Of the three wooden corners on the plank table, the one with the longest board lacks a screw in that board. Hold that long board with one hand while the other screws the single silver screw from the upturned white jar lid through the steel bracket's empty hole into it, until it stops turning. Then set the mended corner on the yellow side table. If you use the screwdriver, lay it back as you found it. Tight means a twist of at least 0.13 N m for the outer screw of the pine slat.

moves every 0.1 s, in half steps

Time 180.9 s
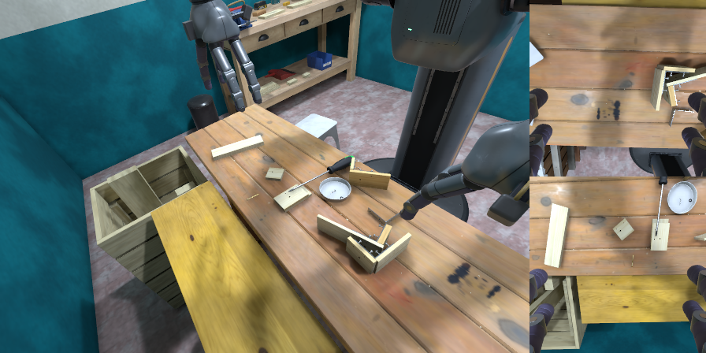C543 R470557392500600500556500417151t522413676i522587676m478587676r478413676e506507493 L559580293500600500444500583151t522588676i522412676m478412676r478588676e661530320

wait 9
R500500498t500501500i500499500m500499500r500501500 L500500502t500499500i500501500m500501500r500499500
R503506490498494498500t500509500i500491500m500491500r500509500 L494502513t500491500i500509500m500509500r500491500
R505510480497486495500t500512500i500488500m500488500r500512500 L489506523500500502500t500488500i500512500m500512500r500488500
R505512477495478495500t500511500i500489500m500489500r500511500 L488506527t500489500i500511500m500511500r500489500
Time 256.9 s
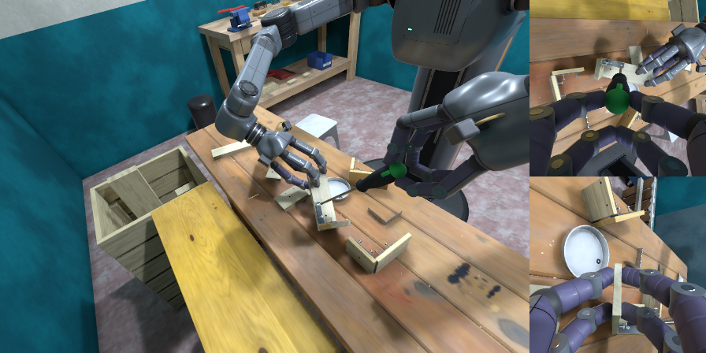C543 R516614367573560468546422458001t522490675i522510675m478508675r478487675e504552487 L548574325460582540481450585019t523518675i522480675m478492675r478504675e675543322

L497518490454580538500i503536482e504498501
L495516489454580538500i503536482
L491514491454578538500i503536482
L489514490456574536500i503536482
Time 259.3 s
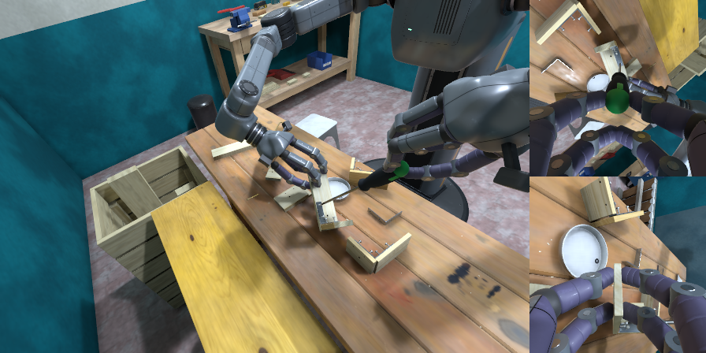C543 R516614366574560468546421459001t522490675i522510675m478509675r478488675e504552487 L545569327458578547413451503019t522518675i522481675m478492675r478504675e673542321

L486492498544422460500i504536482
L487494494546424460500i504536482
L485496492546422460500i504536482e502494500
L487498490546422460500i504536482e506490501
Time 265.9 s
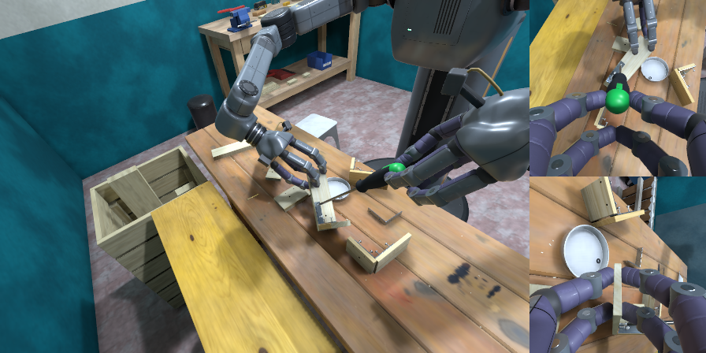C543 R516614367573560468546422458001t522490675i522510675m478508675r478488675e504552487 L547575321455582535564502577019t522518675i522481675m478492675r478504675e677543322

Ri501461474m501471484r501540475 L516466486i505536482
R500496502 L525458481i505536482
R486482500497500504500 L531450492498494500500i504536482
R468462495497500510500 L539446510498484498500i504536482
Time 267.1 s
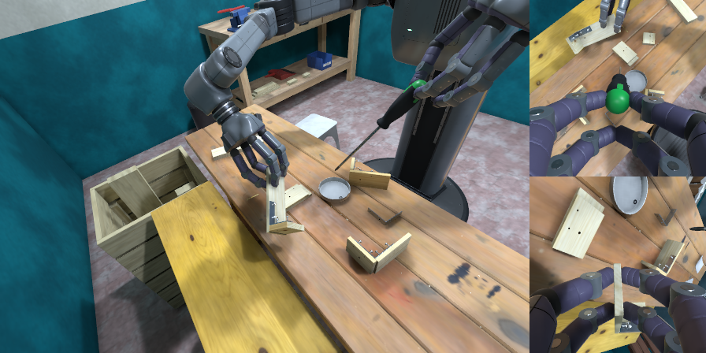C543 R487603358546578458576441474001t522490675i522510675m478510675r478489675e503541484 L563555354448585506518504598019t522519675i522481675m478492675r478504675e695534329

R432520478485498534500 L465518602502466500500i504536482e414512463
R432520480485498532500 L459522599500466502500i504536482e391514458
R432520480485498532500 L458528595499466504500i504536482e370510465
R432520478485498532500 L457532591501464506500i504536482e364496474
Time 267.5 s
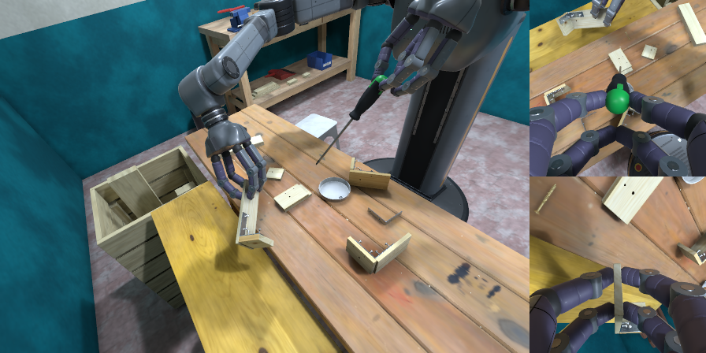C543 R471607353527582450589459481001t522490675i522510675m478510675r478489675e504542482 L554560375447585492492504600019t522519675i522481675m478492675r478504675e671537321

R432520480485498532500 L456542579501466508500i504536482e367490487
R430518480485498534500 L456554564501466508500i504536482e373498498
R428520478485498534500 L458562551501466508500i504536482
R431524476485498532500 L462564541501468510500i504536482
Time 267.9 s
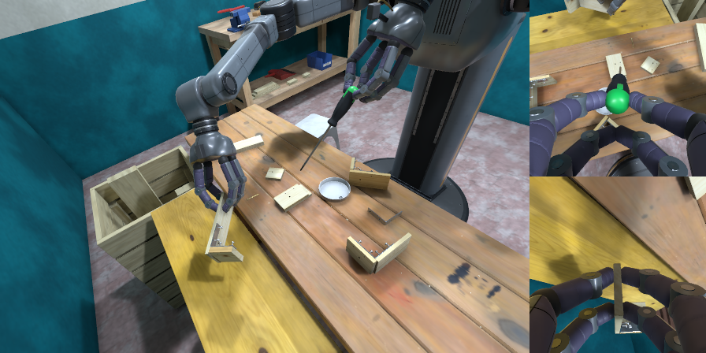C543 R455611348508581442597481487001t522490675i522510675m478510675r478489675e505544479 L544572390447582478466503594019t522519675i522481675m478492675r478504675e642536320

R434544478486498530500 L470560528501474510500i504536482
R440566481488498529500 L475552517501480508500i504536482
R462576486491500519500e516538474 L479542505501488504500i504536482
R485576494495502509500e513532480 L484532496i504536482
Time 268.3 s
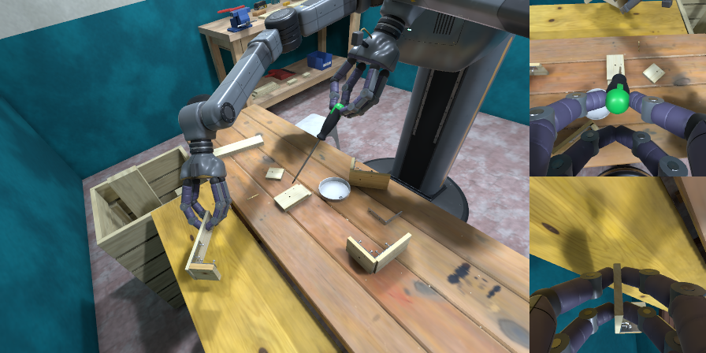C543 R443622344495577436599498490001t522490675i522510675m478510675r478489675e508552473 L539583394446579470452500588019t522519675i522481675m478492675r478504675e628541323

R496564499 L489522492i504536482
R502550500 L493516495i504536482
R502536500 L496508497i504536482
R502526500 Li504536482
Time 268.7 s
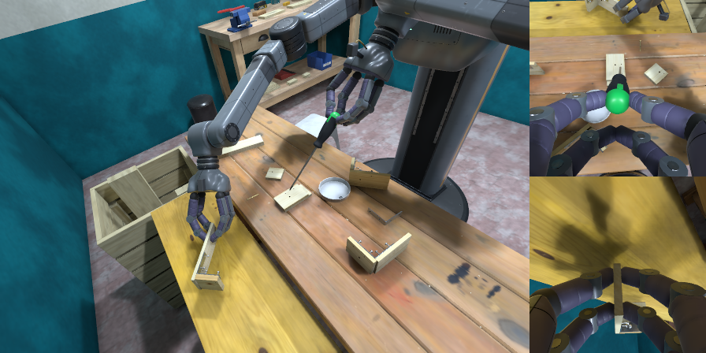C543 R442635344493576435599500489001t522490675i522510675m478510675r478489675e510557470 L536587392446579470451500587019t522519675i522481675m478492675r478504675e629542323

R500514500 L500500498i503536482
Li503536482
Li503536482
Li503536482
L502500502t500477490i503533484m500534480r500466479
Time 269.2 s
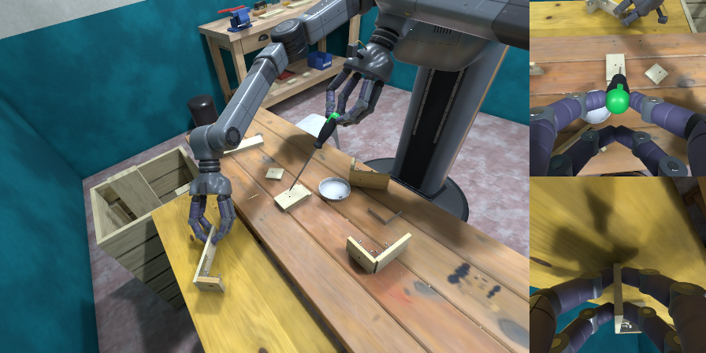C543 R442637344493576435599500489001t522490675i522510675m478510675r478489675e511558469 L536588392446579470451500587019t522519675i522481675m478492675r478504675e629542323

L511514510t500482493i504527488m500528485r500473484
L520532517t500486495i504522491m500523489r500477488
L530552527t500488495i504519492m500520490r500480489
L540568532t500489496i504516494m500518492r500482491
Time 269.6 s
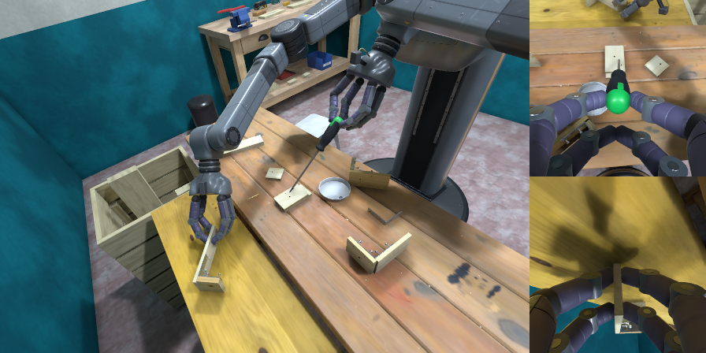C543 R442637344493576435599500489001t522490675i522510675m478510675r478489675e511558469 L539593395446579470451500587020t522519675i522481675m478492675r478505675e629545323

L544582533t500490496i504515495m500517492r500483492
L542590528500500498500i504513495m500515493r500485492
L537594524503500494500t500491497i504512496r500485493
L532594519503500492500i504512496m500514494r500486493
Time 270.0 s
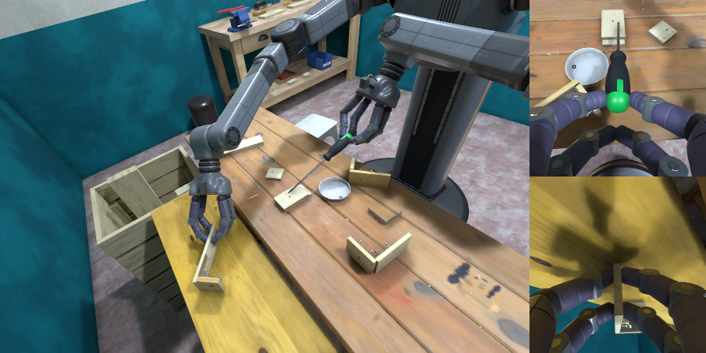C543 R442637344493576435599500489001t522490675i522510675m478510675r478489675e511558469 L548612401447579470451500587020t522520675i522480675m478491676r478505676e628554325

Ri501461474m501468482r501538477 L523580511506500489500t500492497i503512496
L513562508508500487500i503511496m500513494r500487494
L506548503510500483500i503511496
L502534500513500478500i503511496
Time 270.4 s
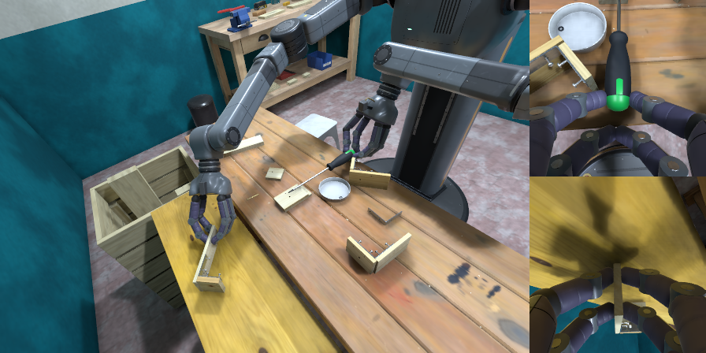C543 R442637344493576435599500489001t522490675i522510675m478510675r478489675e511558469 L552629404454585474451500587020t522520676i522480675m478491676r478505676e629560326

L500522498514500476500i503511496
L498516500513500480500i503511496
L498508500508500487500i503511496
L500502500i503511496
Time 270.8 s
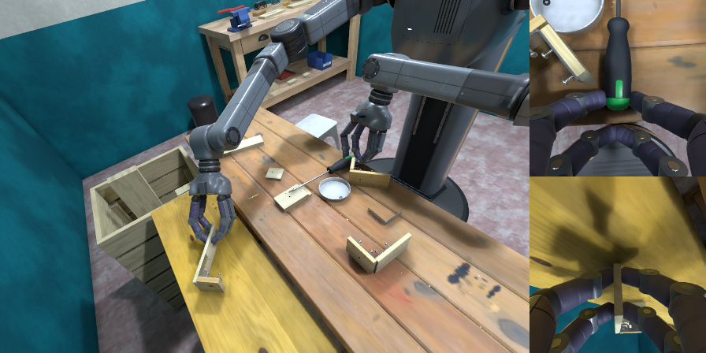C543 R442637344493576435599500489001t522490675i522510675m478510675r478489675e511558469 L553633404469593482451500587020t522519675i522480675m478491676r478505676e630561326

Li503511497m500513495
Li503511497
Li503511497
R500502500 Li503511496
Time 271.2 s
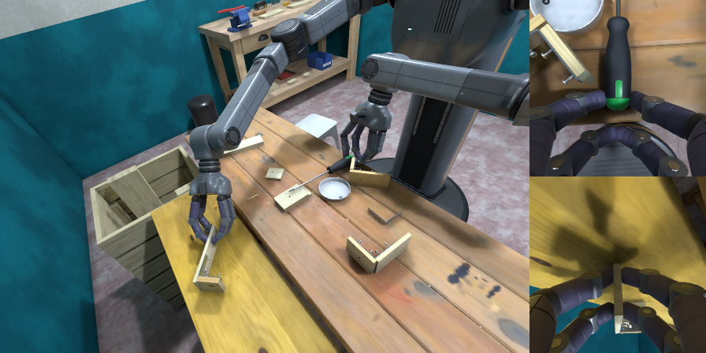C543 R442637344493576435599500489001t522490675i522510675m478510675r478489675e511558469 L553633404469593482451500587020t522519675i522480675m478491676r478505676e629561326

R500506500 Li503511496
R500510500 Li503511496
R500510500 Lt500493498i503511497
R500510500 Li503511497
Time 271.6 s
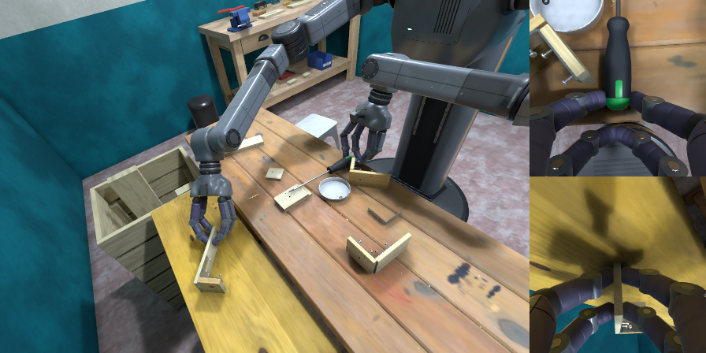C543 R442639344493576435599500489001t522490675i522510675m478510675r478489675e512559468 L553633404469593482451500587020t522519675i522480675m478491676r478505676e629561326

R500512500 Li503511497
R500500500 L500500500i503511496
Li503511496
Li503511496
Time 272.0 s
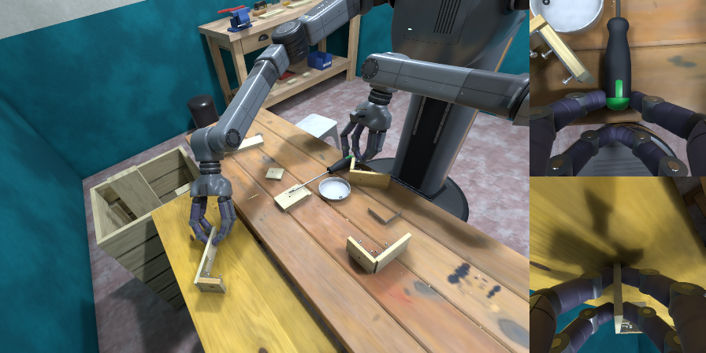C543 R441639344493576435599500489001t522490675i522510675m478510675r478489675e512559468 L553633404469593482451500587020t522519676i522480675m478491676r478505676e629561326

Lt500493497i503510497
Li503510497
Li503510497
Rt500521490i501465478m501471484r501534480 Li503510497m500511495r500489495
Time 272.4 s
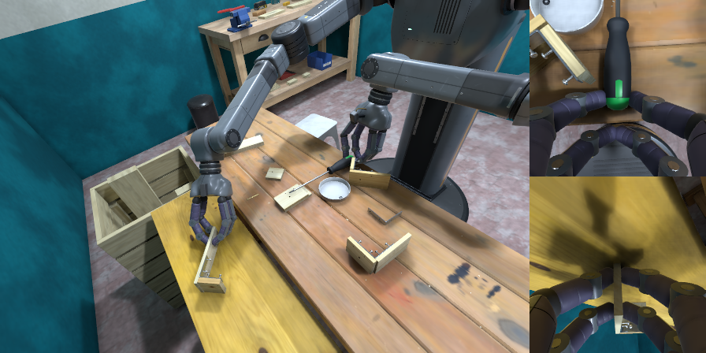C543 R442639344493575435599500489001t522490675i522510675m478510675r478489675e512559468 L553633404469593482451501587020t522519675i522480675m478491676r478505676e629561326

Rt500510496i500483492m500486494r500516493 Lt500497499i501504499m500505498r500495498
Rt500499500i500500501m500500501r500500501 Lt500501500i500499500m500499500r500501500
Rt500498500i500501500m500501500r500499500 Lt500502500i500498500m500498500r500502500
Rt500497500i500502500m500503500r500498500 Lt500503500i500497500m500497500r500503500
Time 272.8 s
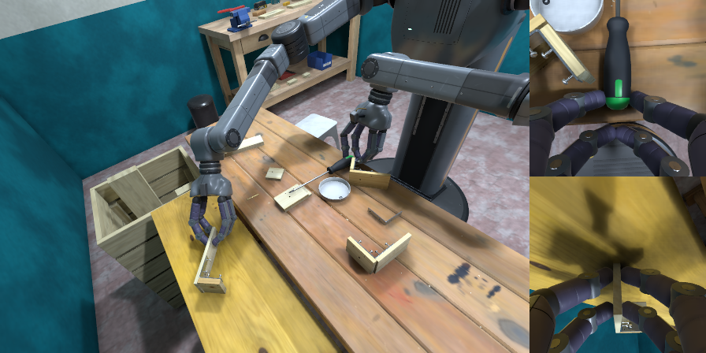C543 R441639344493575435599500489006t522487676i522512676m478512676r478487676e512559469 L553633404469593482451501587024t522521675i522478675m478489676r478507676e629561326

Rt500497499i500503499m500503499r500497499 Lt500504500i500497500m500496500r500503500
Rt500491499i500510499m500511499r500490499 Lt500508500i500492500m500487500r500513500
Rt500485500i500517500m500514500r500485500 Li500495501m500486500r500517500
Rt500486500i500518500r500489500 Li500498501
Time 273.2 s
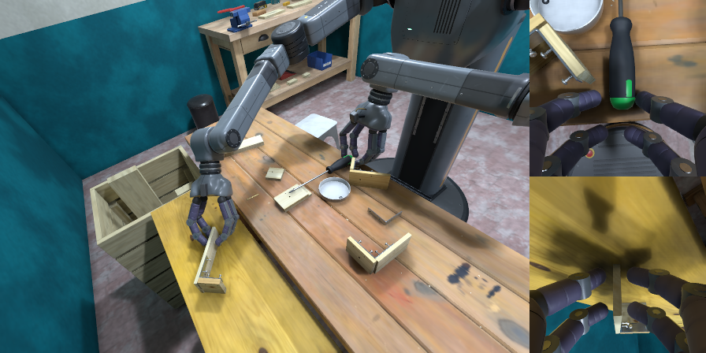C543 R441639344493575435599500489028t522476675i522523675m478523676r478476675e512559469 L553633404469593482451500587038t522529675i522472676m478478676r478520676e629561326

Rt500489501i500514501r500494501 Li500502501r500509500
Rt500496500i500509500 Lt500499501i500502500
Rt500498501i500508501 Lt500497501
Rt500508498i500490498m500489497r500511497
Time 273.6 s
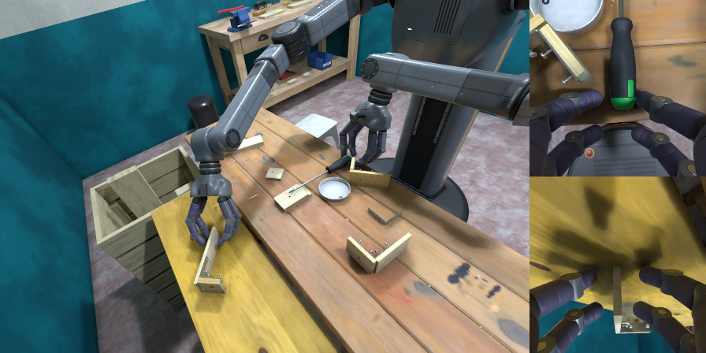C543 R441639344493575435599500489046t522469676i522534675m478527676r478473676e512559468 L553633404469593482451500587035t522528676i522474676m478474676r478526676e629561326

Rt500517495i500474493m500476491r500524491
Rt500525491i500462486m500466485r500534485
R501492506t500496502i500503502m500510503r500490503 Lt500498499
R502482516i500517507m500519506r500482506
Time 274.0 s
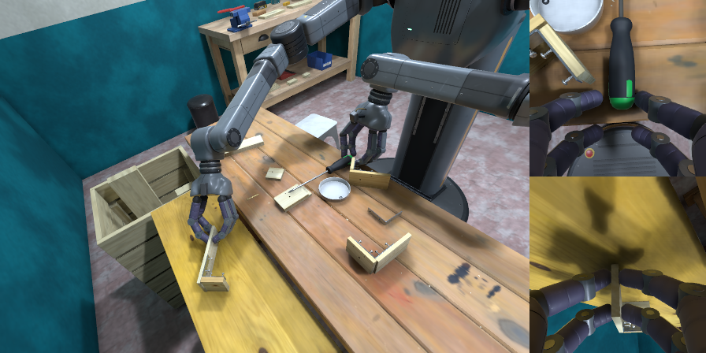C543 R442638345493576435599500489013t522482673i522514671m478515673r478485673e511559470 L553633404469593482451500587034t522526676i522474676m478474676r478526676e629561326

R502466527t500485506i500522508m500522506r500479506 L500500500
R505454535t500494502i500509503m500510502r500491502
R503434537t500499500i500501500m500501500r500499500
R503418533r500503499e476456557
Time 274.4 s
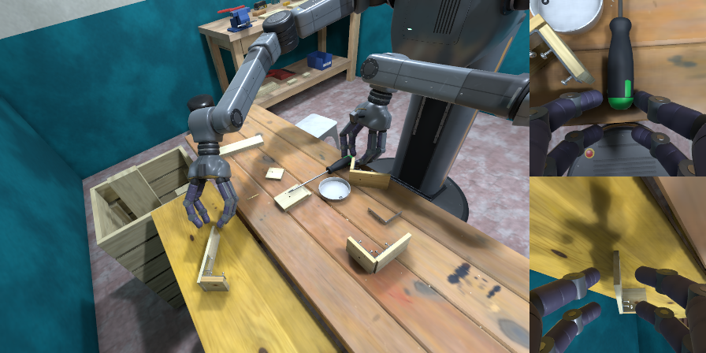C543 R442626352492575435599500488037t522472676i522528676m478529676r478471676e505554483 L553633404469593482451500587033t522526676i522474676m478474676r478526676e629561326

R502408525e481454546
R503408519m500498500e487456536
R502420514
R501436510 Lt500501500
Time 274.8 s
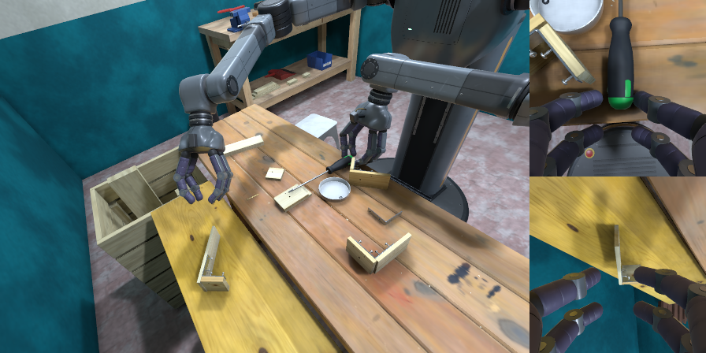C543 R443607356492575435599500488036t522473676i522528676m478527676r478472676e502545492 L553633404469593482451500587033t522526676i522474676m478474676r478526676e629561326

R501462506
R500484502
hold
hold
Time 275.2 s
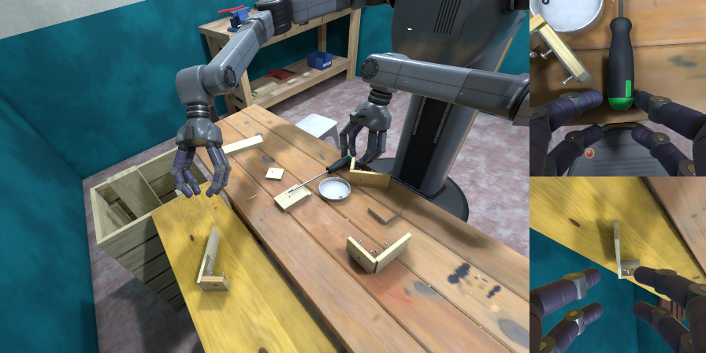C543 R443604357493575435599500489036t522473676i522527676m478527676r478472676e502543494 L553633404469593482451501587034t522527676i522474676m478474676r478526676e629561326

L500490502
L499476504
L500462502
L500450500
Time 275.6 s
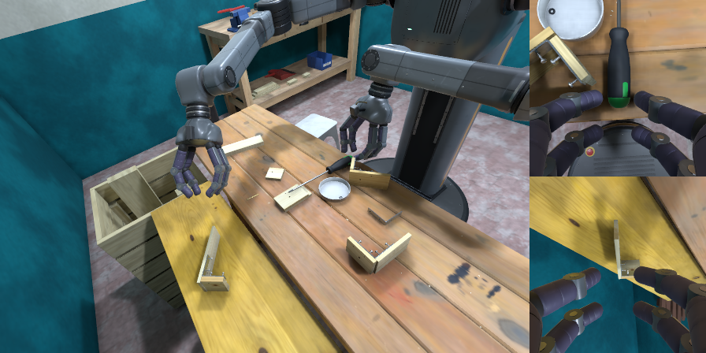C543 R443604357493575435599500489036t522473676i522527676m478527676r478472676e502543493 L553627404469593482451500587034t522527676i522474676m478474676r478526676e629559326

L500432500
L498416500
L500410502
L500414502
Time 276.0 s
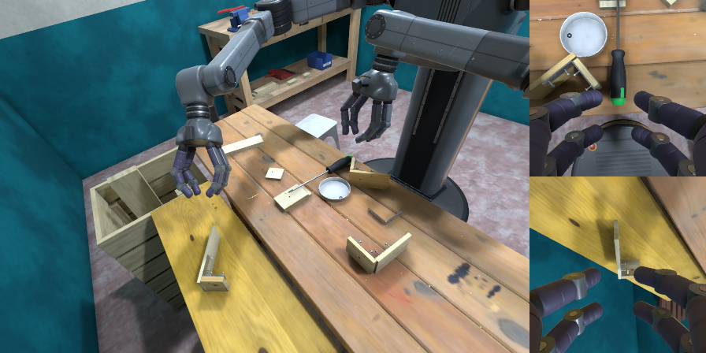C543 R443604357493575435599500489036t522473676i522527676m478527676r478472676e502543493 L553611404469593482451500587034t522527676i522474676m478474676r478526676e627553325

L500426500
L500442500
L500468500
hold
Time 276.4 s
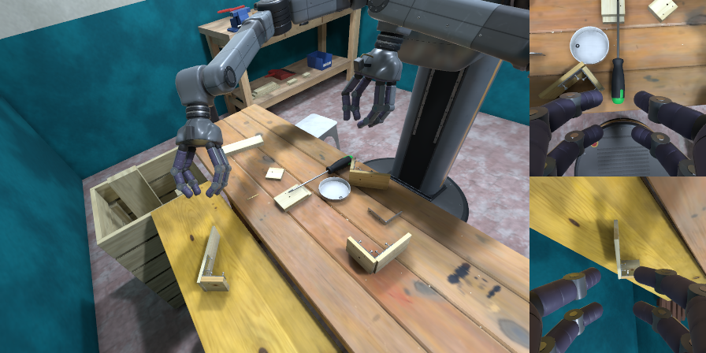C543 R443604357493575435599500489036t522473676i522527676m478527676r478472676e502543493 L553598404469593482451500587034t522527676i522474676m478474676r478526676e626548325

hold
hold
hold
hold
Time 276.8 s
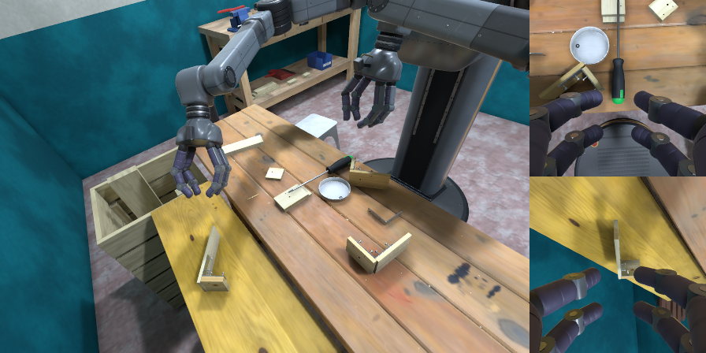C543 R443604357493575435599500489036t522473676i522527676m478527676r478472676e502543493 L553598404469593482451501587034t522527676i522474676m478474676r478526676e625548325

hold
hold
hold
hold
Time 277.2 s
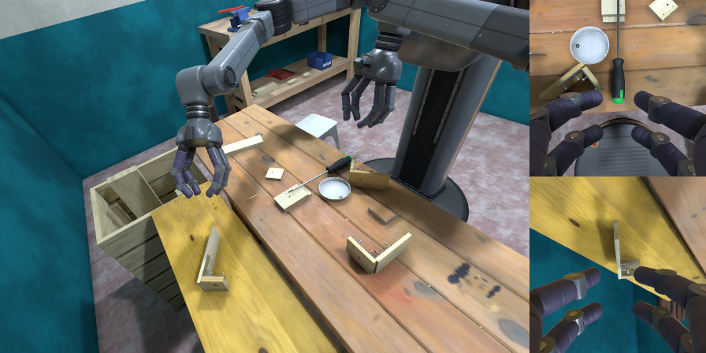C543 R443604357493575435599500489036t522473676i522527676m478527676r478472676e502543493 L553598404469593482451501587034t522527676i522474676m478474676r478526676e625548325

hold
hold
hold
hold
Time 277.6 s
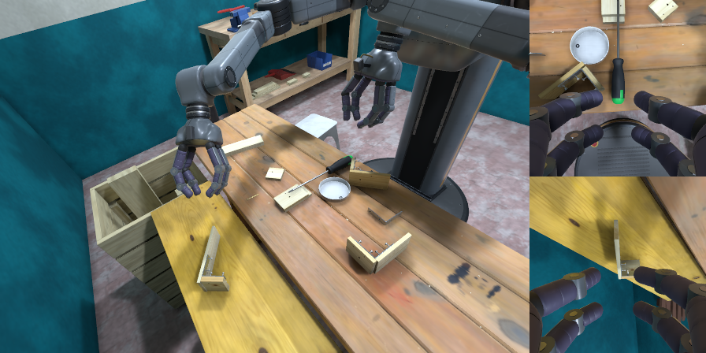C543 R443604357493575435599500489036t522473676i522527676m478527676r478472676e502543493 L553598404469593482451501587034t522527676i522474676m478474676r478526676e625548325

hold
hold
hold
hold
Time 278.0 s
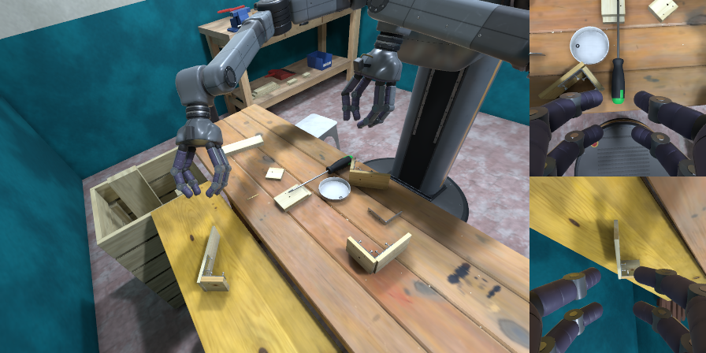C543 R443604357493575435599500489036t522473676i522527676m478527676r478472676e502543493 L553598404469593482451501587034t522527676i522474676m478474676r478526676e625548325

done
